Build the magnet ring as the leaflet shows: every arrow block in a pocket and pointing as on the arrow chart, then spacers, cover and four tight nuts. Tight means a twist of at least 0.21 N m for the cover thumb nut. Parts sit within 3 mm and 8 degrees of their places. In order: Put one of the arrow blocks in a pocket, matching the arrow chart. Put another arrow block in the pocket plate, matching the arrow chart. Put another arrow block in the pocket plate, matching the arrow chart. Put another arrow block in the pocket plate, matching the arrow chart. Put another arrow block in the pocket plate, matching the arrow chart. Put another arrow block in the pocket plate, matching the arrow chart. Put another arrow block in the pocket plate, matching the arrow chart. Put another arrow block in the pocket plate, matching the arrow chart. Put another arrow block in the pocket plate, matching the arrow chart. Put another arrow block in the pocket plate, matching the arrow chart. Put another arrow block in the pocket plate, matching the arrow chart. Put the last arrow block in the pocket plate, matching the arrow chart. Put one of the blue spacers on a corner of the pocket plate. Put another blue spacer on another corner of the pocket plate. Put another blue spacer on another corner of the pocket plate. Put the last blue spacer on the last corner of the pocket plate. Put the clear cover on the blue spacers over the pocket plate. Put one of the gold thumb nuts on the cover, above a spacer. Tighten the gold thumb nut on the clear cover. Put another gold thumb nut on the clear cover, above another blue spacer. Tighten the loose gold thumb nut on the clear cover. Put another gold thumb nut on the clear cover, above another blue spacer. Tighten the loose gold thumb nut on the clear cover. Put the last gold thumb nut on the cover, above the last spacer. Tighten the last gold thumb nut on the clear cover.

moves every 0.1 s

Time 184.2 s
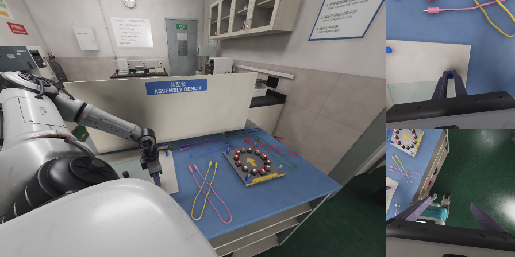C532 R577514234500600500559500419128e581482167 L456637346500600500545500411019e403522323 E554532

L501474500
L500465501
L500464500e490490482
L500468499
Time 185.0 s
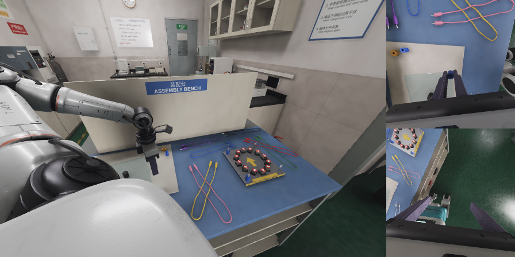C532 R577514234500600500559500419128e581482167 L456616346500600500545500411019e398515313 E554532

hold
B500500499
B500500491
B500500476
L501499500 B500500460
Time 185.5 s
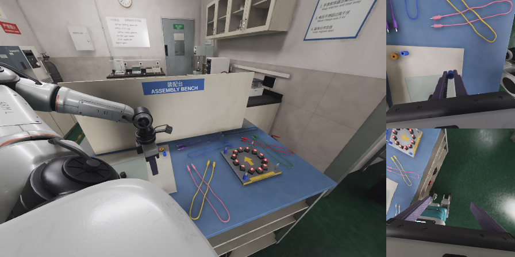C532 R577514234500600500559500419128e581481167 L456616346500600500545500411019e398515313 E554532

R501500499 B500500447
L501500500 B500500438
R500500499 L501500500 B500500434
B500500435
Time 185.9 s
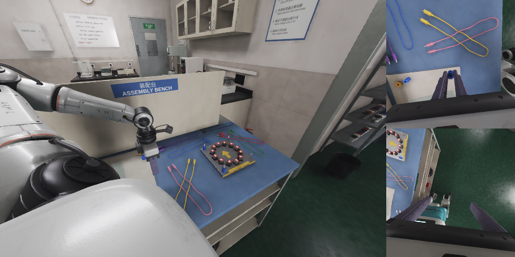C532 R577514234500600500559500419128e579482164 L456616346500600500545500411019e401515315 E554532

B500500441
B500500452
B500500465
L499500500501500499500 B500500481
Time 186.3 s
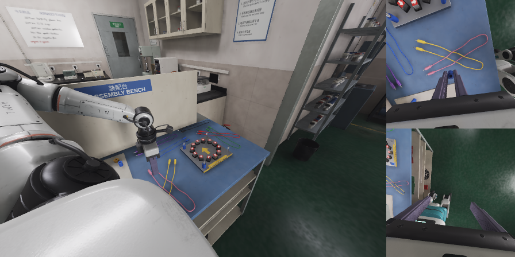C532 R577514233500600500559500419128e581482167 L456616346500600500545500411019e398515313 E554532

R500500501 B502500495
L498500500 B510500501
B521500501
L502501501 B532500500
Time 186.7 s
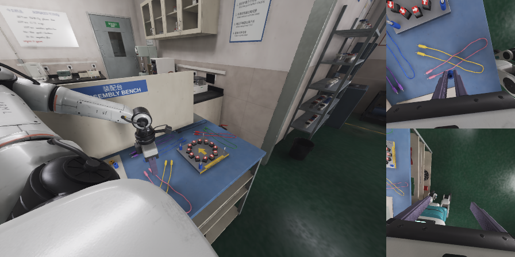C532 R577514234500600500559500419128e581482167 L456616347501600501545500411019e398514312 E554532

L503501501499500501500 B541500500
B549500500
R500500501 B555500500
B560500500
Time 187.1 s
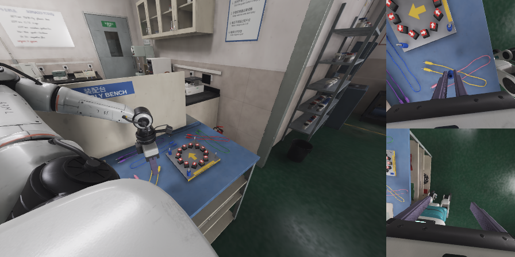C532 R577514234500600500559500419128e581482167 L456616346500600500545500411019e398515313 E554532

B564500500
B566500500
B565500500
B562500500
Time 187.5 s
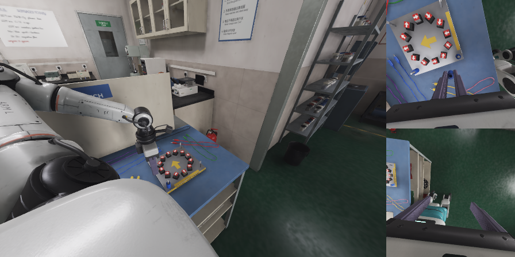C532 R577514234500600500559500419128e581481167 L456616346500600500545500411019e398515313 E554532

B558500500
B553500500
B547500500
B538500501
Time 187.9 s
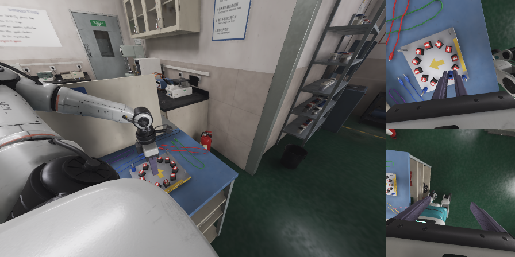C532 R577514234500600500559500419128e580481167 L456616346500600500545500411019e398515313 E554532

B528500501
B518500500
hold
B501500506
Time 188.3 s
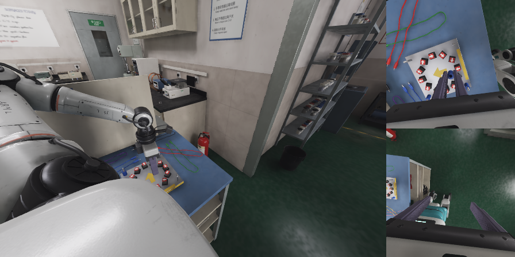C532 R577514234500600500559500419128e580481167 L456616346500600500545500411019e397515313 E554532

B499500519
L499500500 B500500534
B501500547
R500500501 L499500500 B501500558
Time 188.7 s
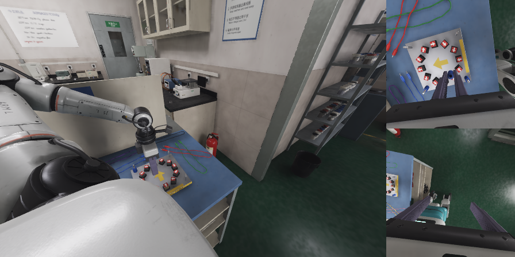C532 R577514234500600500559500419128e581482167 L456616346500600500545500411019e398514313 E554532

R500500501 B500500565
L499500500 B500500570
B500500571
B500500570
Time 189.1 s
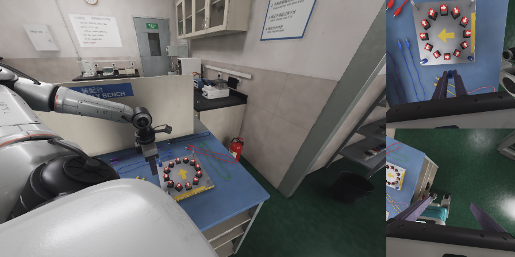C532 R577514234500600500559500419128e581481167 L456616346500600500545500411019e398514312 E554532

B500500565
B500500558
B500500547
B500500535
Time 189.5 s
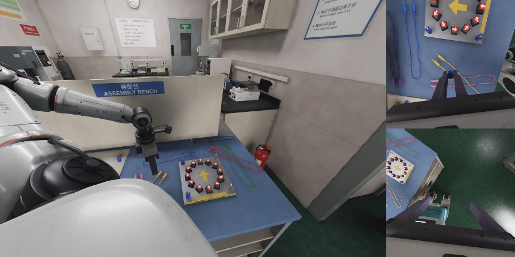C532 R577514234500600500559500419128e581481167 L456616346500600500545500411019e398514312 E554532

B500500520
R500500499 L501500500 B500500507
L502500500
hold
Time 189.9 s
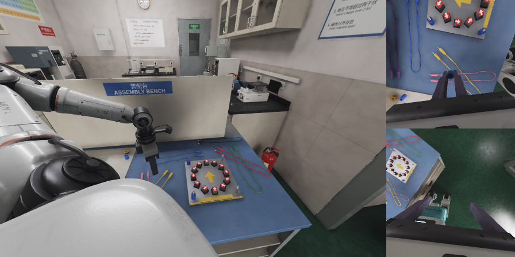C532 R577514234500600500559500419128e581482167 L456616346500600500545500411019e398515313 E554532

hold
hold
L508500499500497500500
L519500498500494500500
